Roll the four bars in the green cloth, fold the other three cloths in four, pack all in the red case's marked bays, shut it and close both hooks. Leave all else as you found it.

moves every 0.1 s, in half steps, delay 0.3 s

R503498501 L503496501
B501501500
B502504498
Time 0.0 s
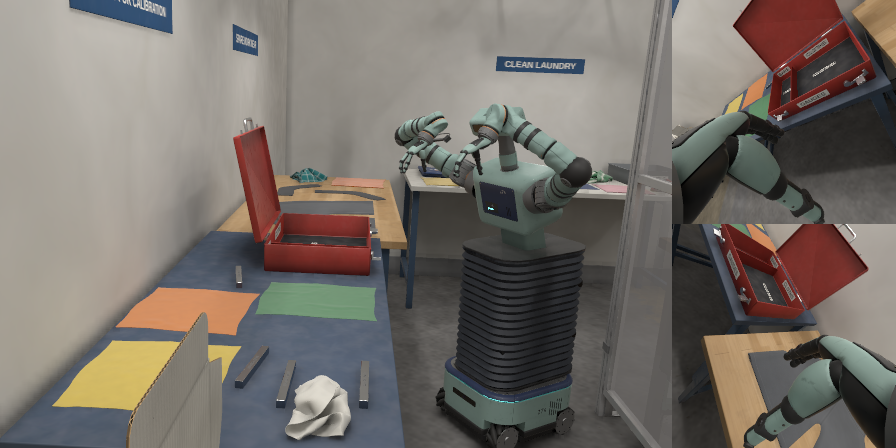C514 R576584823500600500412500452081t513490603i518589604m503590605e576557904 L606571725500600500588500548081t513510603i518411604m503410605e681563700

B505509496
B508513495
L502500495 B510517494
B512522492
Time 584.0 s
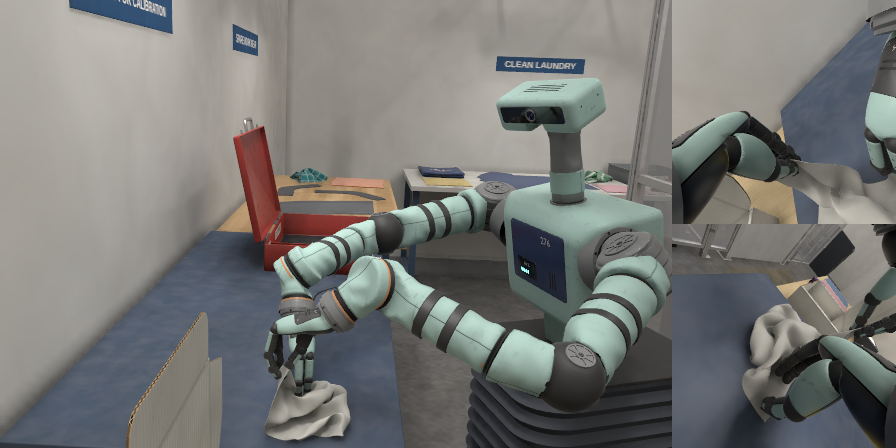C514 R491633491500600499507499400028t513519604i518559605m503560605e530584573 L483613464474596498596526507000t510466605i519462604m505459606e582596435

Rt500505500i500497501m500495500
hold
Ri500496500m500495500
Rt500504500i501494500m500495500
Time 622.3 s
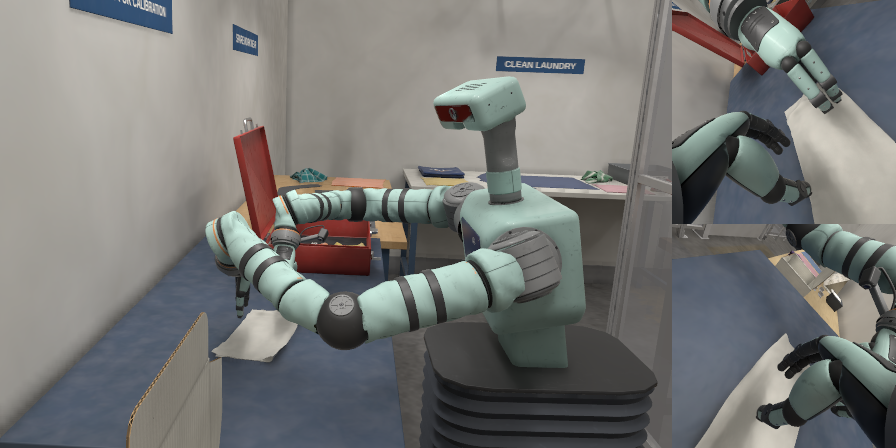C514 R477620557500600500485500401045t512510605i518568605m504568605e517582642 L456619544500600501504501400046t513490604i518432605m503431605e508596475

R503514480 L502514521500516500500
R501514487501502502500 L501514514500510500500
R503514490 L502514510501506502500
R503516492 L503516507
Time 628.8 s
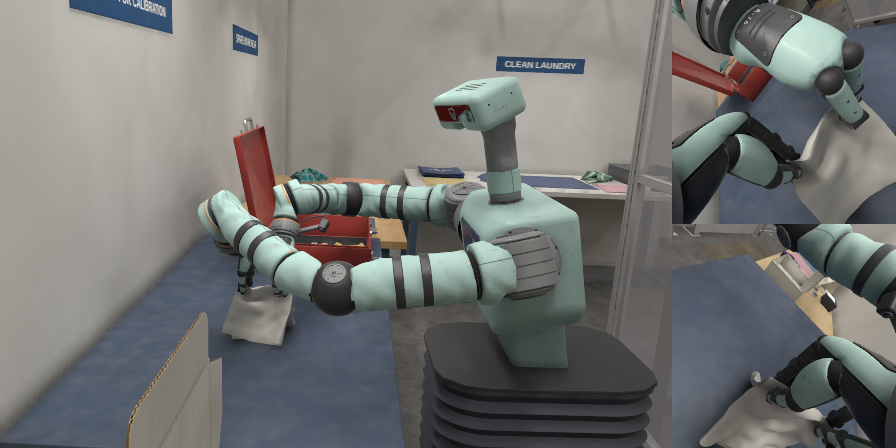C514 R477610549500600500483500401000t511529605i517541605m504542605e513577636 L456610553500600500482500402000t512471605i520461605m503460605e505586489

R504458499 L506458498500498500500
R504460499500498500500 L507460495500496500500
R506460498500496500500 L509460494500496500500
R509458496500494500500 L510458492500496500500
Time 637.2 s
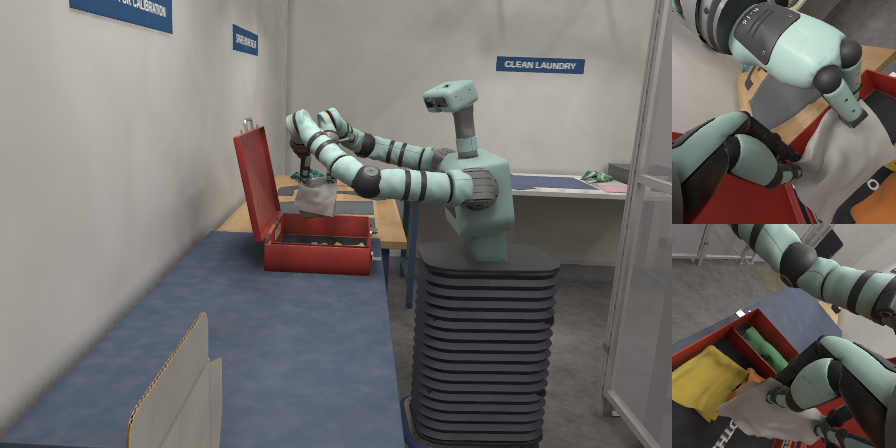C514 R498581724501600500499500400000t511529605i517541605m504542605e528560808 L477581725500600500499500400000t512471605i520461605m503460605e526570663

R495524493 L495522493
R497526499 L499526498
R500530500 L501530502
R501532502 L501532502
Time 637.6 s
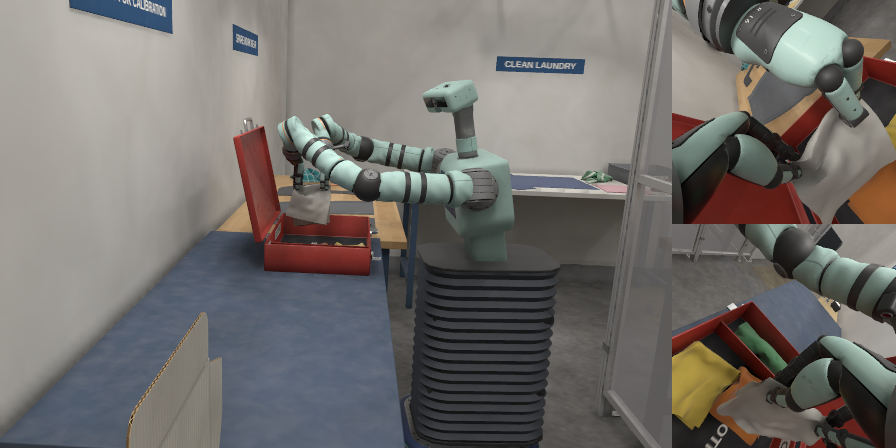C514 R494586719500600500499500400000t511529605i517541605m504542605e526563802 L472586719500600500499500400000t512471605i520461605m503460605e526572662

R501532502 L502534499
R501532502 L502532499
R501530504 L503530503
R503528507 L504528509
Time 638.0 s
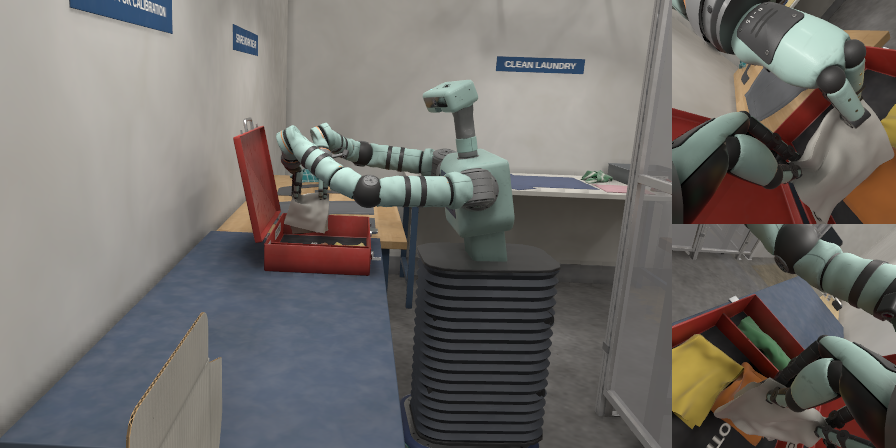C514 R493593718500600500499500400000t511529605i517541605m504542605e526567803 L472593719500600500499500400000t512471605i520461605m503460605e526577662

R502528516 L502528516
R503528523 L502526521
R501528525 L503528525
R502530527 L504530526
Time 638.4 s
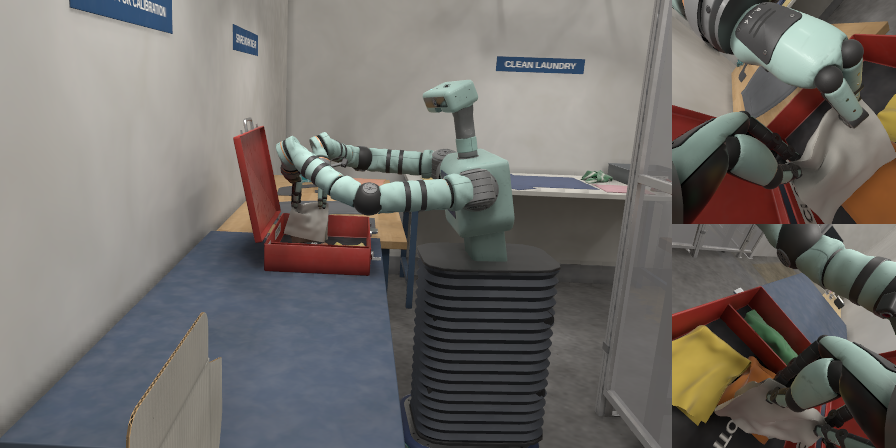C514 R493600719500600500499500400000t511529605i517541605m504542605e526572804 L471600720500600500499500400000t512471605i520461605m503460605e526582661

R504532531 L504532531
R503534535 L503536533
R502538538 L503538540
R504540542 L504538542
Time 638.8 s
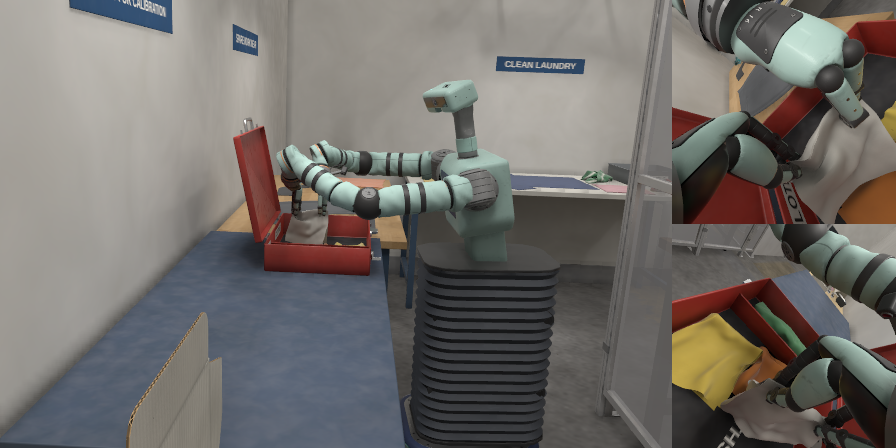C514 R492607725500600500498500400000t511529605i517541605m504542605e527577810 L471607725500600500499500400000t512471605i520461605m503460605e527586665

R503538540 L505536539
R503532535 L505532535
R503526529 L505526528
R503522523502500499500 L503522523
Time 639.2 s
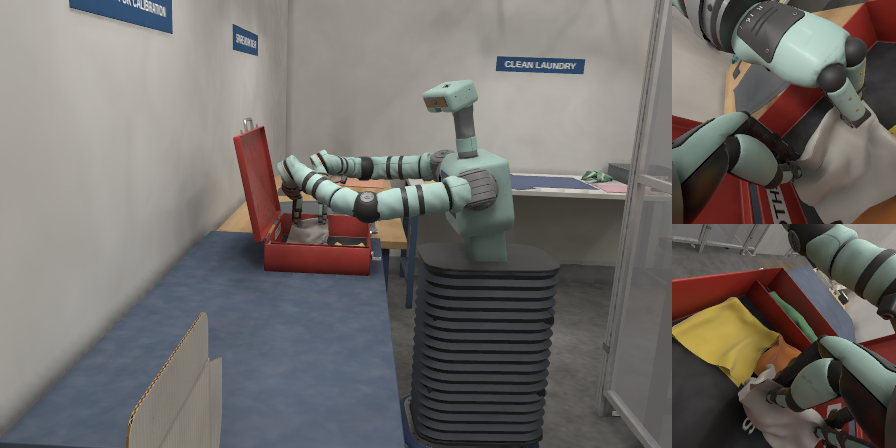C514 R493616733500600499498499400000t511529605i517541605m504542605e530583817 L471616734500600500499500400000t512471605i520461605m503460605e527590671

R502520521 L504520520
R502518521 L504518520
R503516518 L503516518
R502514516 L504512516
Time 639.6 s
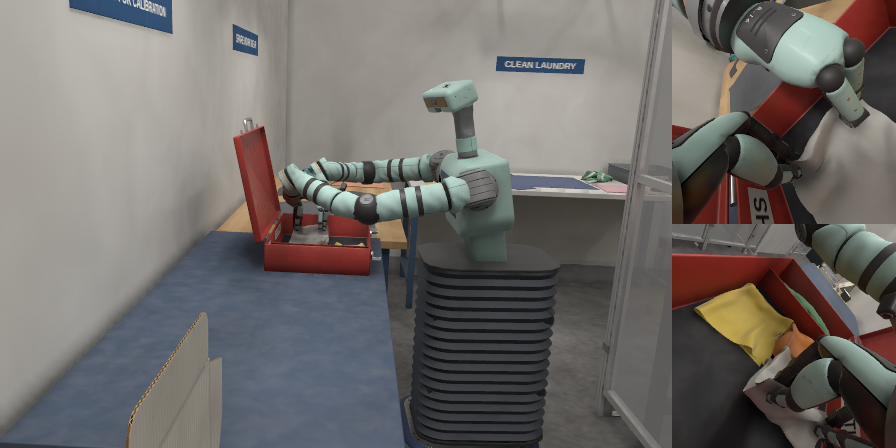C514 R493623740500600500498500400000t511529605i517541605m504542605e533587822 L471623740500600500499500400000t512471605i520461605m503460605e528592677

R503512514 L504510511
R502508510 L504508509
R502504506
hold
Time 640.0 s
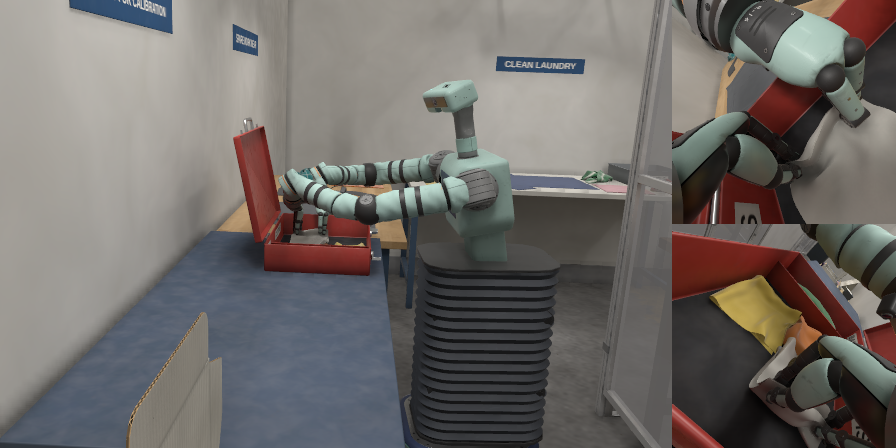C514 R493628744500600500498500400000t511529605i517541605m504542605e535589825 L472628745500600500499500400000t512471605i520461605m503460605e528593681

hold
hold
hold
hold
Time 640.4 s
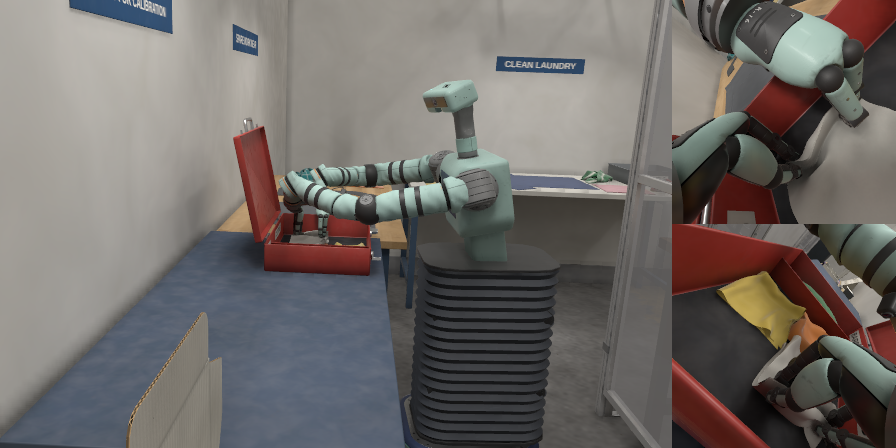C514 R493629746500600500498500400000t511529605i517541605m504542605e536590826 L472629746500600500499500400000t512471605i520461605m503460605e528593682

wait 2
Rt502514496i500494498m500497499 Lt501489496i497506497m501501499
Rt502504498i501504501m499506500 Lt501497498i498496500m500493500
Rt501494499i501515501m499515500 Lt501507500i498485501m500485501
Rt501490499i501518500m500513499 Lt501510500i501481501m500482501
Rt501489500i501517499m500512500 Lt501511500i499482500m500486500
Rt500493500i500509499 Lt500506500i499490499
hold
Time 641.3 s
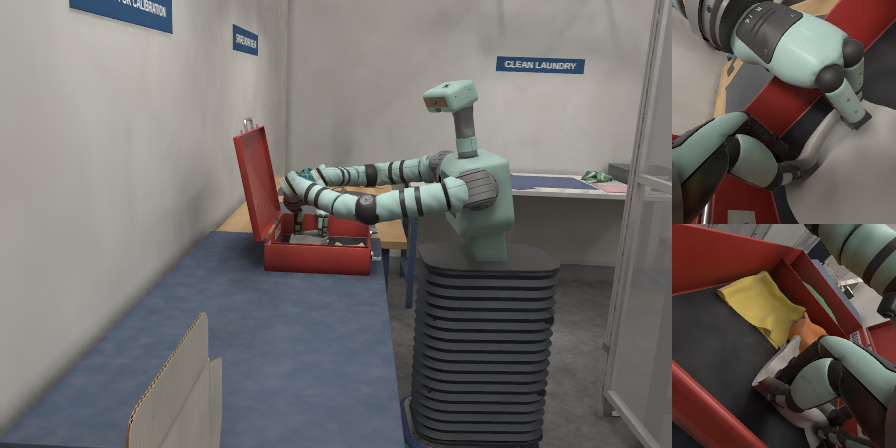C514 R493629746500600500498500400004t512530604i517544606m503548605e536590826 L472629746500600500499500400003t512471604i518457606m503454605e528593682

Li500499500
hold
hold
hold
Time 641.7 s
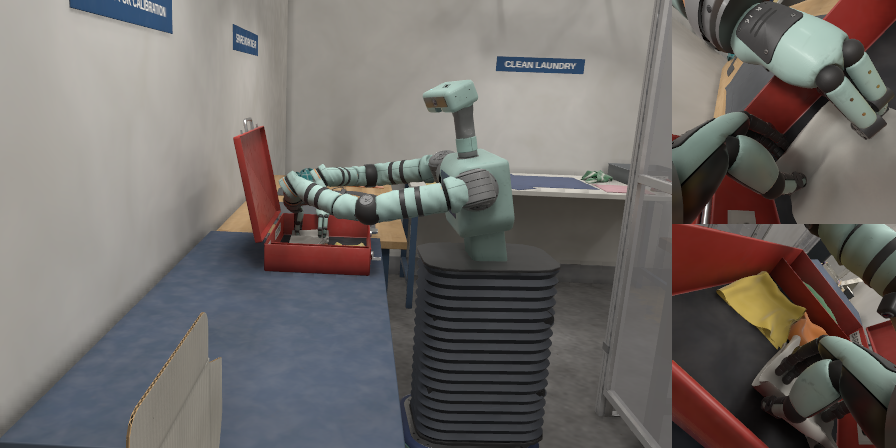C514 R493629746500600500498500400028t513519604i518560605m503559605e536590826 L472629746500600500499500400028t513481604i517441605m503440605e528593682

hold
R502486499 L506484498
R502472499 L506472498
R504464499 L503464497
R504458499m500501499 L503458497
R502456499 L504456499
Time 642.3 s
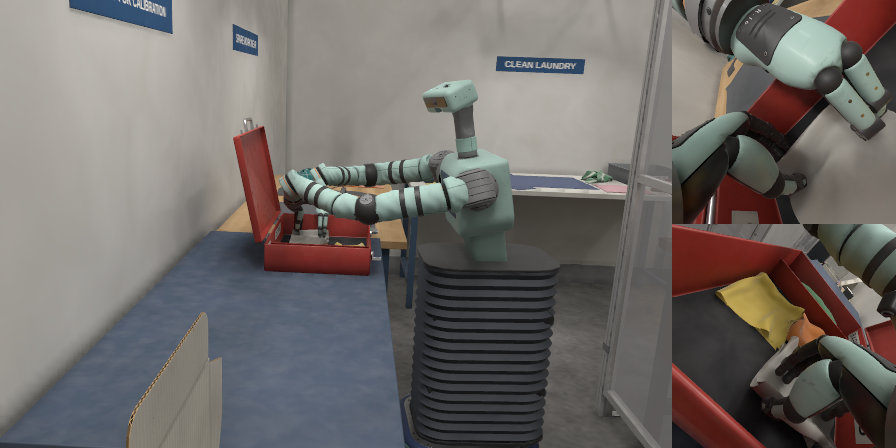C514 R493628746500600500498500400028t513519604i517560605m503559606e536590826 L472627746500600500499500400029t513481604i518440606m503440605e528593682

R502456499t500499500i500501500m500501500 L504456499t500501500i500499500m500499500
R504460499 L504460499
R503464497 L505464496
R504470499500502500500 L506470493
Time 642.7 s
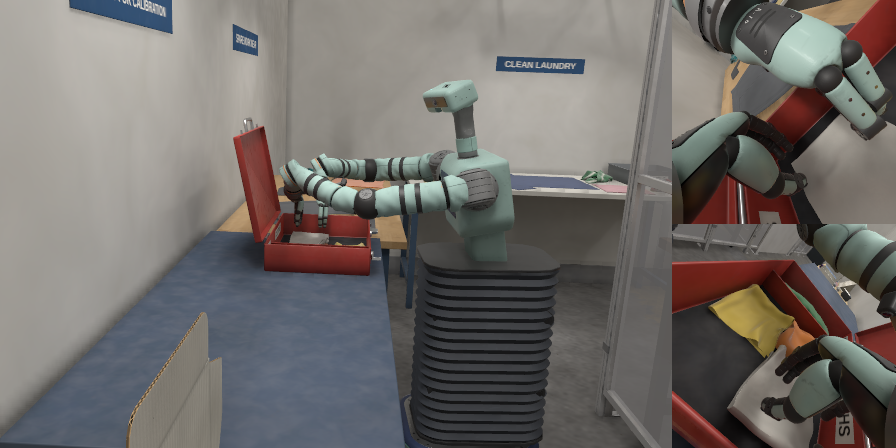C514 R493619746500600500498500400029t513519604i517560605m503560605e535585826 L472619746500600500499500400029t513481604i518440606m503440605e527589681

R504474500500504500500t500499500i500501500m500501500 L507474491500496500500t500501500i500499500m500499500
R505476502500508500500 L509478484500492500500
R505478502500512500500t500499500i500501500m500502500 L509478475500488500500t500502500m500499500
R505480502500514500500i500501500m500501500 L511478468502484499500t500501500
